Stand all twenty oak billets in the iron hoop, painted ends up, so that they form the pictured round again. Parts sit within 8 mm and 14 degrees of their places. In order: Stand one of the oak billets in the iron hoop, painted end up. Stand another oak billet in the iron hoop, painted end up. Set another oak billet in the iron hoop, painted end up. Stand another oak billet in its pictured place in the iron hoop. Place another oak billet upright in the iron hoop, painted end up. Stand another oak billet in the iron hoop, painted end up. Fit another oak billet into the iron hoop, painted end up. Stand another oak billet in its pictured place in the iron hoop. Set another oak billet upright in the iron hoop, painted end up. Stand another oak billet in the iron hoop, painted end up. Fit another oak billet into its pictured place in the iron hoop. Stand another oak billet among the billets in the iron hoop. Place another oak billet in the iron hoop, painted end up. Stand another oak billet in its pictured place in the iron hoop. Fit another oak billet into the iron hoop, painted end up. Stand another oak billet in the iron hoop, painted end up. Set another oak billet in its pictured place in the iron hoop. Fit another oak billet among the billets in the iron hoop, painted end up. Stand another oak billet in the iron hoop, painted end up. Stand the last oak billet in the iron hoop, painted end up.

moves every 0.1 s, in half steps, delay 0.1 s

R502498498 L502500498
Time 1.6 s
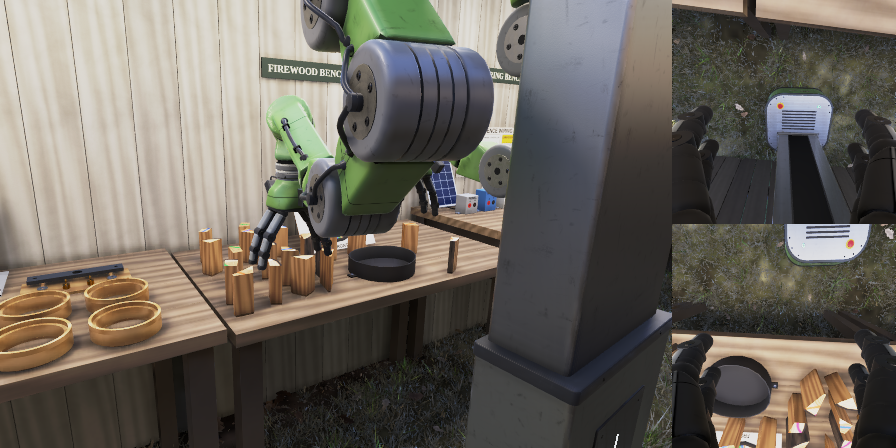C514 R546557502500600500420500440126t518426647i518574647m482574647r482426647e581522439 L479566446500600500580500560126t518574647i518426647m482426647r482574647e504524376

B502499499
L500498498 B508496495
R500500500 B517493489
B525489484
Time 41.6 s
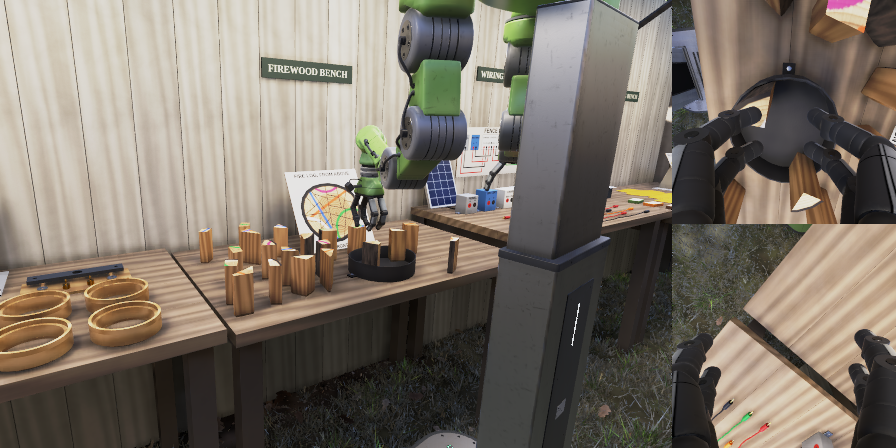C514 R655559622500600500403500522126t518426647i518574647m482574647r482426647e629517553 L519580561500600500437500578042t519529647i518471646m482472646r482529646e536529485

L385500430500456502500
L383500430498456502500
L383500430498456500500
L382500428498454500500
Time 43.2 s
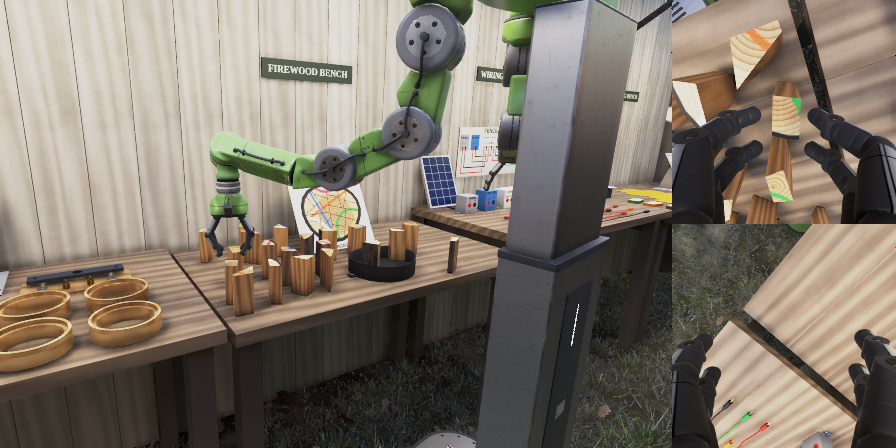C514 R655559622500600500403500522126t518426647i518574647m482574647r482426647e629517553 L432586509501600500402501481042t519529647i518471646m482471646r482529646e502527477

hold
hold
hold
L500500498
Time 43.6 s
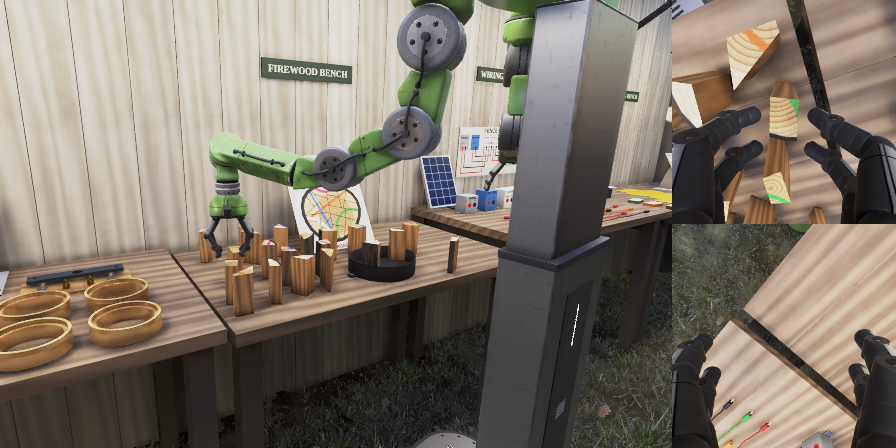C514 R655559622500600500403500522126t518426647i518574647m482574647r482426647e629517553 L433586509500600500402500481042t519529647i518471646m482471646r482529646e503527477

L500506498
L500514498
L500522500
L500528500
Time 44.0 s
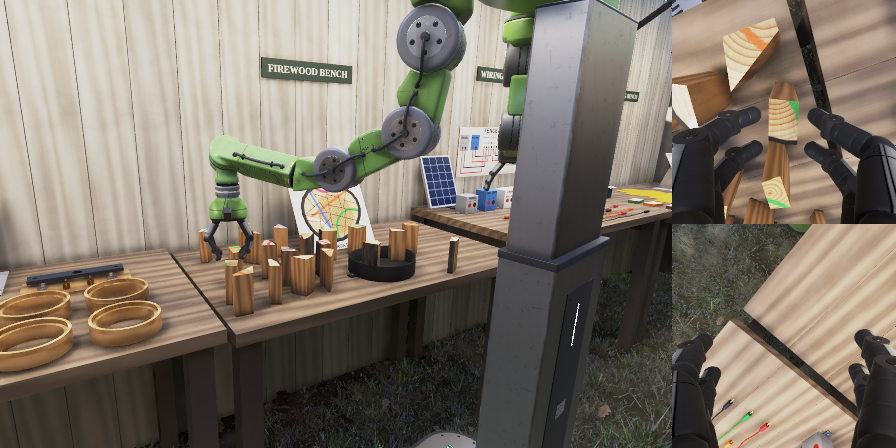C514 R655559622500600500403500522126t518426647i518574647m482574647r482426647e629517553 L432589510500600500402500481042t519529647i518471646m482471646r482529646e502528477

L502530498
L502524498
L502516498t500495500i500504500m500504500r500495500
hold
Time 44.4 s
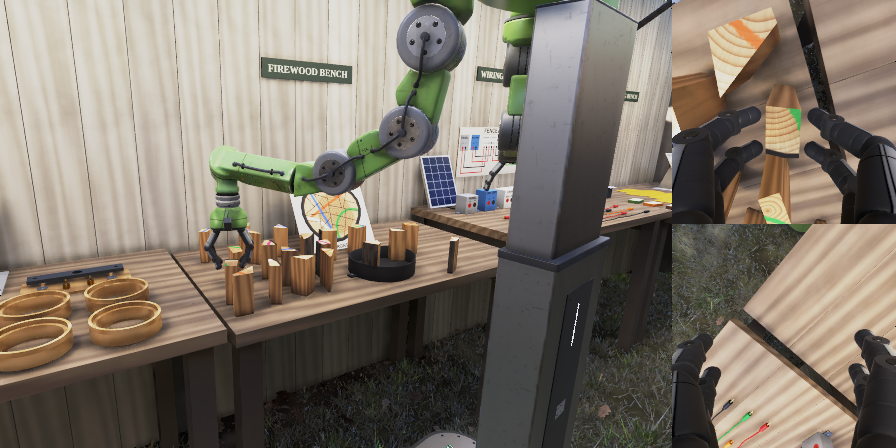C514 R655559622500600500403500522126t518426647i518574647m482574647r482426647e629517553 L432594510500600500402500481041t519528647i518471646m482472646r482528646e503529477

Lt500495500i500504500
Lt500495500i500504500m500504500r500495500
Lt500495500i500504500m500504500r500496500
Lt500495500i500504500r500495500
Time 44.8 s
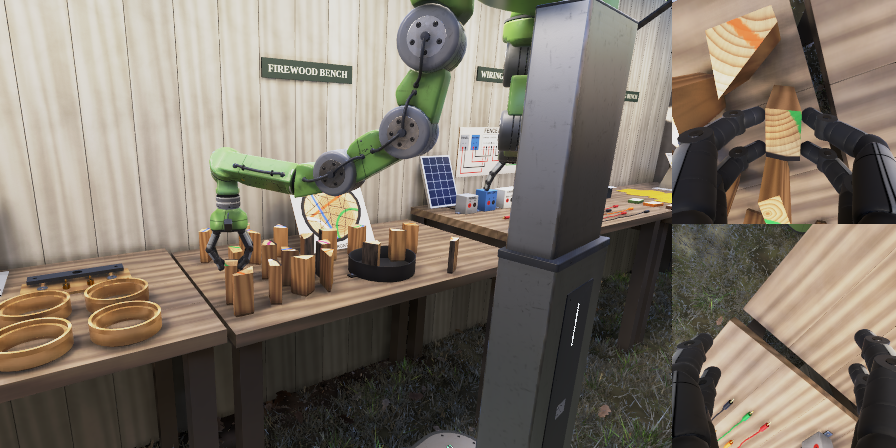C514 R655559622500600500403500522126t518426647i518574647m482574647r482426647e629517553 L432594510500600500402500481029t519521647i518476646m482476646r482523647e503529477

Lt500499500i500501500m500501500r500498500
Lt500494497i500509497m500509497r500490497
Lt500488495i500517494m500518494r500483493
Lt500485494i500522492m500522492r500478491
Lr500479492
hold
hold
Li500520493
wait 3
L502480500
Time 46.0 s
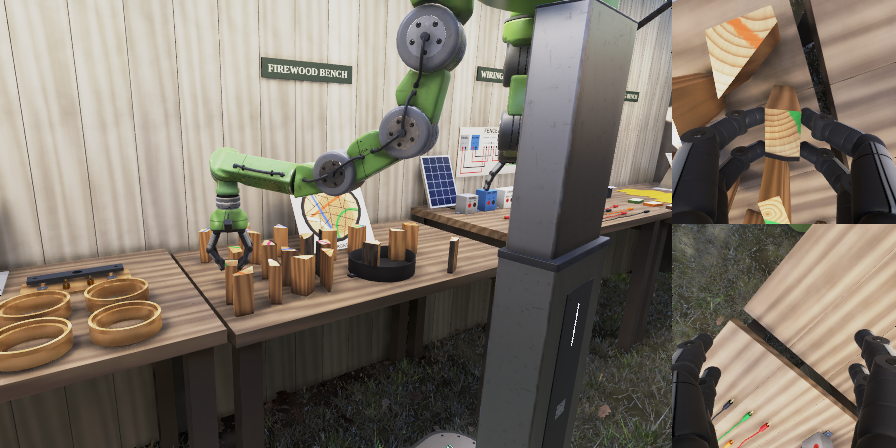C514 R655559622500600500403500522126t518426647i518574647m482574647r482426647e629517553 L432594510500600500402500481026t519520646i518478646m482477646r482521646e503529477

L502458500
L500420498
L502386498
L511372505500502500500
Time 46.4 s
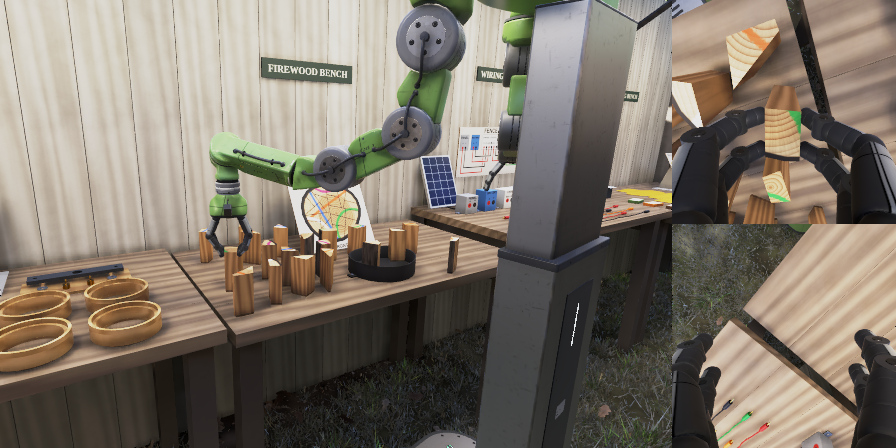C514 R655559622500600500403500522126t518426647i518574647m482574647r482426647e629517553 L433578510500600501402500481026t519520646i518478646m482477646r482521646e503525477

L524382513498506498500
L550418528498514498500
L578458545500524498500
L602484558500532498500
